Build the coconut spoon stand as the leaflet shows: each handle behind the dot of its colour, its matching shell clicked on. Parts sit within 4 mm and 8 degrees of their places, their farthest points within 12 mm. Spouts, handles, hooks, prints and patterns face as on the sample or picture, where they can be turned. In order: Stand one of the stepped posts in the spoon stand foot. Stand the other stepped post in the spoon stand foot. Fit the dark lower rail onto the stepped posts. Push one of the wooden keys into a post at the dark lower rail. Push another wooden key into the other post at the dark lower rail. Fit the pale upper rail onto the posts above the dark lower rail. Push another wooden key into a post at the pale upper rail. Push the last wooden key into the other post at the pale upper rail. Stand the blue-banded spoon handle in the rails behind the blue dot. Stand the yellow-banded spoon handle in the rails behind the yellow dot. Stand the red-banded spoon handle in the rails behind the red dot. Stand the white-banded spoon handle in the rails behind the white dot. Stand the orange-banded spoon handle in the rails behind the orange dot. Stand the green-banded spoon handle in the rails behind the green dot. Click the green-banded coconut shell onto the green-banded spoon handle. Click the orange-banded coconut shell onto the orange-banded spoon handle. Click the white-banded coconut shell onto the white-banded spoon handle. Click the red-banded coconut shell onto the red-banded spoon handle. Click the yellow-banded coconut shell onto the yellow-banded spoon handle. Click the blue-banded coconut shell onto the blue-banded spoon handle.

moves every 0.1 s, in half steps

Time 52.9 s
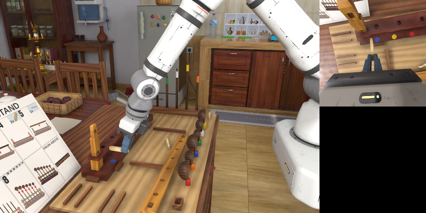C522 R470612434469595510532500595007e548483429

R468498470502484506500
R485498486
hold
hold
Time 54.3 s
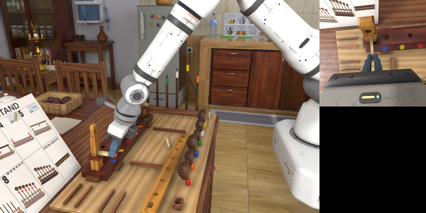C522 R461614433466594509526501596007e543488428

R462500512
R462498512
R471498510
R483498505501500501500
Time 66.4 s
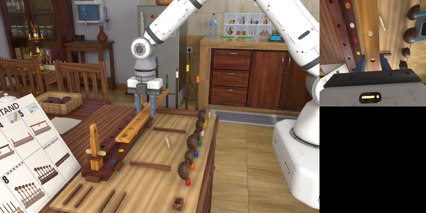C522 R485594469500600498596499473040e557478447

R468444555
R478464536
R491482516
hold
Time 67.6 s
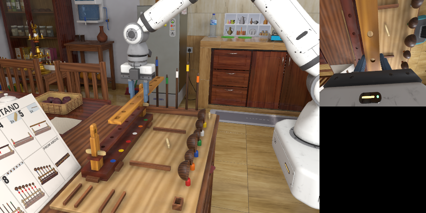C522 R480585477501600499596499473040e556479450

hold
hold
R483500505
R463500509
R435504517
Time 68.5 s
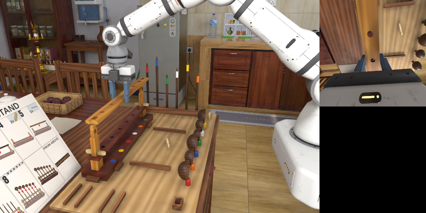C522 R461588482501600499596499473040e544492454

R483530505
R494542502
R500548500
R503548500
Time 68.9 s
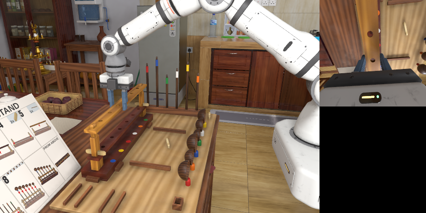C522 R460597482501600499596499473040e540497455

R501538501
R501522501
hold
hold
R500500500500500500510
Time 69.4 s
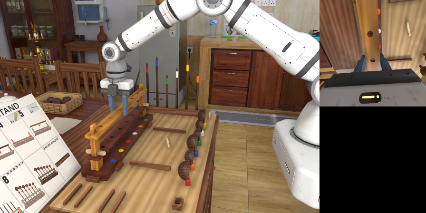C522 R460601482500600499596499473040e539499455

hold
hold
hold
hold
hold
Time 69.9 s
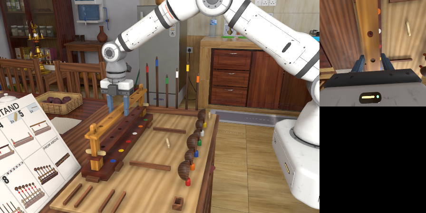C522 R460601482500600499596499473050e539499455

R501486499
R503470500
R512460508503500500500
R526464520504500499500
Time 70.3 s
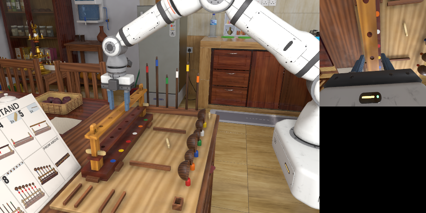C522 R462595483500600500596500473050e541496455

R549472540509498498500
R573478558511498498470
R589484571513498497500
R593488572513496497500
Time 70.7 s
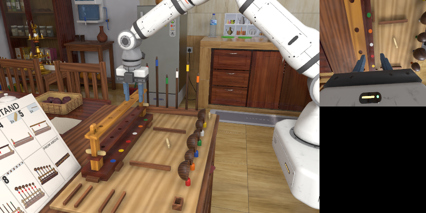C522 R474591493501600506597500474043e549488457

R592494574514496495500
R593494572516496497500
R596498572516496497500
R596504570516498497500
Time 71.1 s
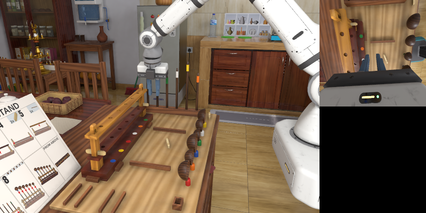C522 R492590508503599517597501477020e559480460

R595512568514498495500
R595518565514498495500
R595524562513496497500
R597532558513498497500
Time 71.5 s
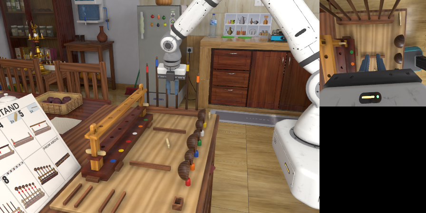C522 R514595523505596527598501479020e567476464

R594538555513498497500
R593546551513498497500
R591552548510498496500
R589558544510498496500
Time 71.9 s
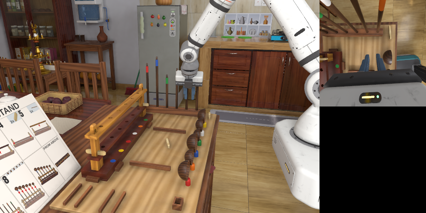C522 R533604534507594535598500481020e572477470

R587562541510498496500
R586568536510498496500
R582568532509498498500
R573566528509498498500
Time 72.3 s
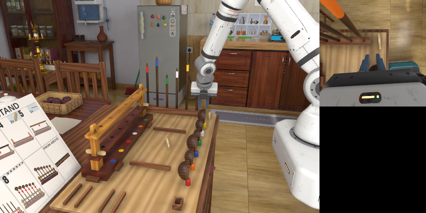C522 R550618541508591540598500482020e574481480

R555550520
R536532513504498499500
R518514508
R505504503
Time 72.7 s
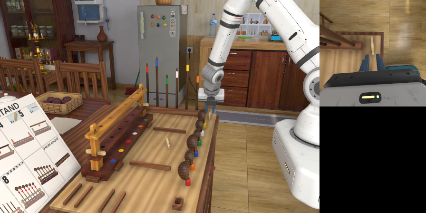C522 R557624543508590543599500483020e575486486

hold
hold
hold
R501508504
R502518511500502500500
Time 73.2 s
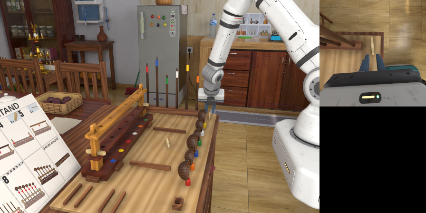C522 R557625544508590543599500483020e575486487

R505534517
R506540522
R506538519
R502526514
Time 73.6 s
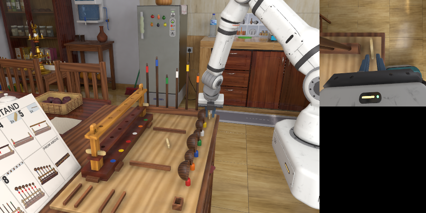C522 R558632547508590543598499482020e574492492

R501512507
hold
R500500500
R500500500500500500480
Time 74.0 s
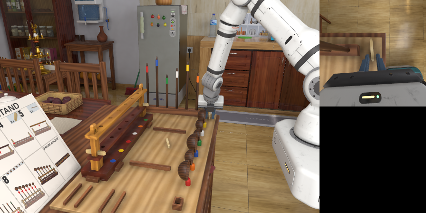C522 R558634548508590543598500482020e573494493

hold
hold
hold
hold
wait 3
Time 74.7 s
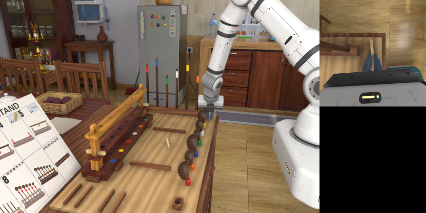C522 R558634548508590543598499482007e573494493

R500482500500498500500
R500464497499496499500
R505446488496484498500
R508438479493474498500
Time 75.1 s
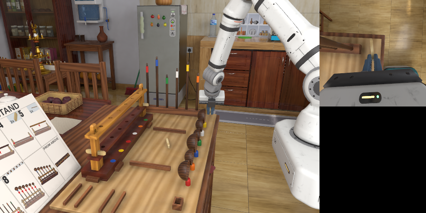C522 R558626547506591542599498489007e576489490

R507438475490466498500
R503444473490464498500
R497452476490462498500
R491458478493460498500
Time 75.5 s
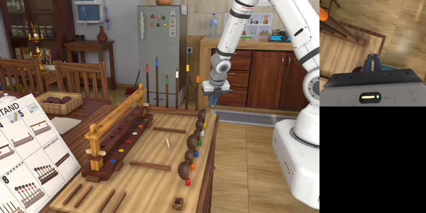C522 R559615542497593536599498514007e584478483

R486466481494462500500
R480474483494466500500
R475480487496468501500
R468486488496466501500
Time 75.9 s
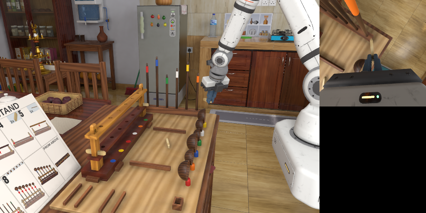C522 R555610539489594532594499535007e587474478

R462488488497464500500
R453492489499462501500
R443494489498460504500
R432492493498460504500
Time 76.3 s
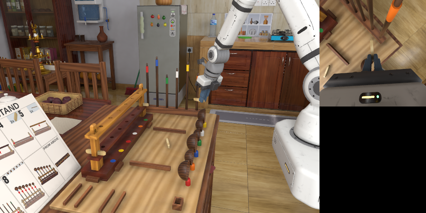C522 R544608537479594526580501560007e586474477

R424488495501460504500
R418482498501460504500
R415478501502462506500
R412472503502464506500
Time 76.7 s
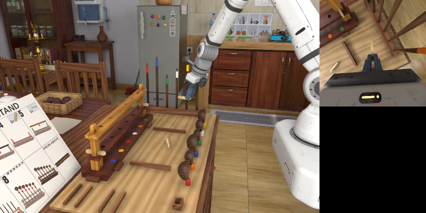C522 R528604537470593520561502579007e581476477

R409470503504464504500
R405466504505464506500
R403466506505466506500
R405466507505468509500
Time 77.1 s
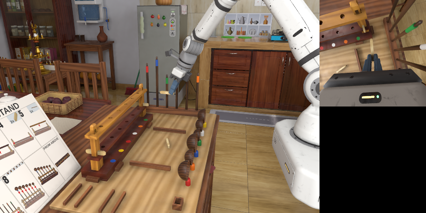C522 R508598537463592515540501592007e576479477

R413466508505472506500
R435474505505480506500
R457482503504488504500
hold
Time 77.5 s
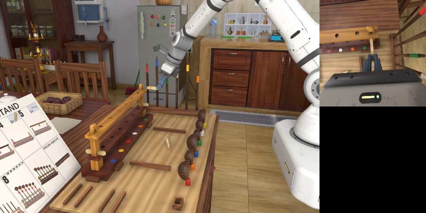C522 R496593538457590512527500596007e572481477

R496498501
hold
hold
R493506504497498500509
R484510506
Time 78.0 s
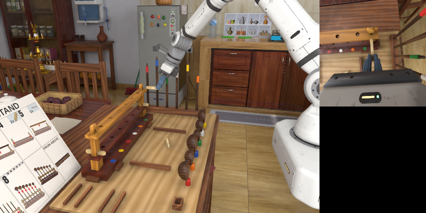C522 R496594538457590512527501596007e571482478

R478512509
R476508506
R476502506
R474500507500500500509
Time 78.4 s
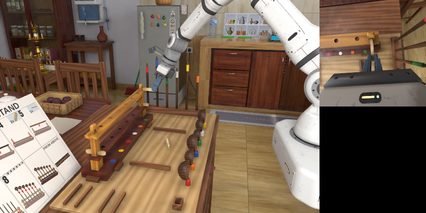C522 R491596540457590511527501596007e568485480

R467498511
R462500512
R462500512
R470500508
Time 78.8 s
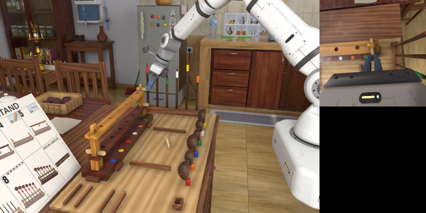C522 R485596542458590510526501596008e564489481

R481498503
R493498501
hold
hold
R500500500500500500510
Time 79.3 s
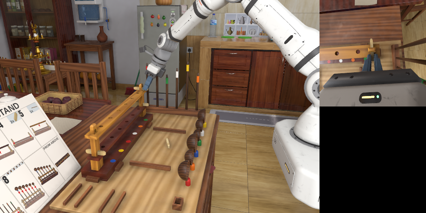C522 R482595542457590511526501596008e563490481

hold
hold
hold
hold
hold
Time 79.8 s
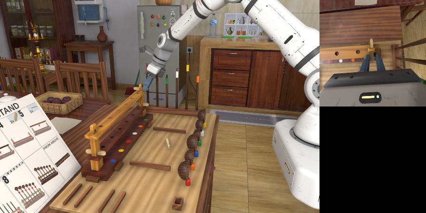C522 R481596542457590511526501596018e563490481

R507488499
R514476495499502499500
R521468484497506500500
R522470470496512498500
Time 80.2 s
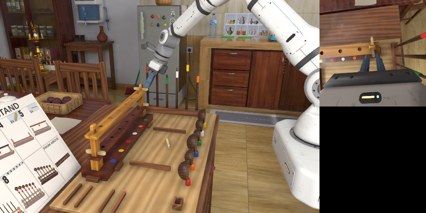C522 R484591540458590511529502596018e565487480

R523488453496522496500
R522506440493530493500
R522522435493534493500
R522530435493534493500
